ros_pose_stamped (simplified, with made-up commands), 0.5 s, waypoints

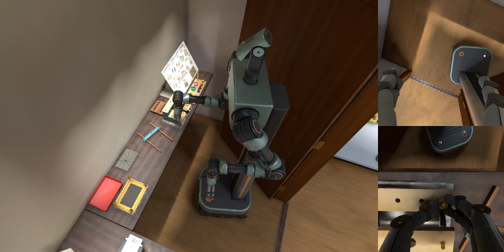R 427 -218 81, 0 2 -100, 27 96 2, 7, tips 0 -12 145, 12 13 147, -12 12 146. L 186 282 73, 0 9 -100, 3 -100 -9, 126, tips 0 75 145, 12 -74 147, -12 -74 147. Base. Camera 292 873 1513, 3 -59 -81, -100 -7 1
right_pose: {position: {x: 0.4267, y: -0.2181, z: 0.0807}, orientation: {x: 0.134, y: 0.991, z: 0.008, w: 0.001}}
right_gripper: {position: 0.0069}
right_thumb: {thumb_x: 0.0000, thumb_y: -0.0115, thumb_z: 0.1454}
right_index: {index_x: 0.0115, index_y: 0.0129, index_z: 0.1467}
right_middle: {middle_x: -0.0115, middle_y: 0.0121, middle_z: 0.1460}
left_pose: {position: {x: 0.1864, y: 0.2822, z: 0.0727}, orientation: {x: -0.999, y: -0.013, z: 0.000, w: 0.046}}
left_gripper: {position: 0.1261}
left_thumb: {thumb_x: 0.0000, thumb_y: 0.0751, thumb_z: 0.1454}
left_index: {index_x: 0.0115, index_y: -0.0741, index_z: 0.1465}
left_middle: {middle_x: -0.0115, middle_y: -0.0741, middle_z: 0.1465}
base: {forward: 0.0000, left: 0.0000, turn_left: 0.000}

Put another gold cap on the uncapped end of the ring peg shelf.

right_pose: {position: {x: 0.4265, y: -0.2183, z: 0.0805}, orientation: {x: 0.134, y: 0.991, z: 0.008, w: 0.001}}
right_gripper: {position: 0.0246}
right_thumb: {thumb_x: 0.0000, thumb_y: -0.0211, thumb_z: 0.1453}
right_index: {index_x: 0.0115, index_y: 0.0202, index_z: 0.1468}
right_middle: {middle_x: -0.0115, middle_y: 0.0211, middle_z: 0.1460}
left_pose: {position: {x: 0.1865, y: 0.2820, z: 0.0728}, orientation: {x: -0.999, y: -0.013, z: 0.000, w: 0.046}}
base: {forward: 0.0000, left: -0.0001, turn_left: 0.000}
